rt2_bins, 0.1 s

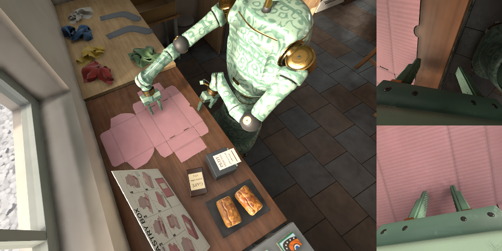R 627 -127 23, -1 34 -94, 100 4 1, 48. L 362 -2 9, 34 -1 -94, -94 0 -34, 80. Base. Camera 762 554 950, -23 -45 -86, -87 50 -4

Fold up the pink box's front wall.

0 128 128 126 128 128 128 145 128 128 128 128 128 128 70 128 128 128
